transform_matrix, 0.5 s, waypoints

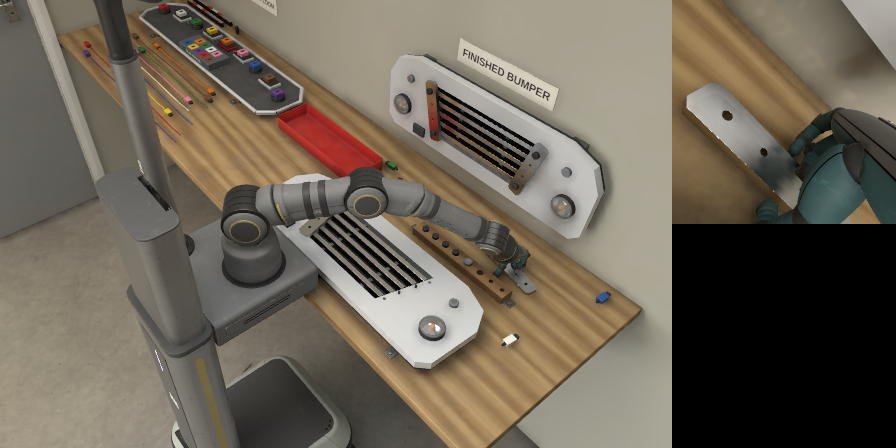R 590 -343 -2, 1 0 -100, 99 -17 0, 31, tips 13 10 91, 13 69 91, 5 37 62. Base. Camera -377 -865 1162, 44 56 -70, 78 -62 0
matrix: 0.169 0.986 0.005 0.590 0.986 -0.169 0.003 -0.343 0.004 0.005 -1.000 -0.002; gripper: 0.031; thumb: 0.013 0.010 0.091; index: 0.013 0.069 0.091; middle: 0.005 0.037 0.062
base: 0.000 0.000 0.000

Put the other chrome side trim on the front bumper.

matrix: 0.168 0.986 0.004 0.589 0.986 -0.168 0.004 -0.344 0.005 0.004 -1.000 -0.003; gripper: 0.024; thumb: 0.013 0.015 0.091; index: 0.013 0.064 0.091
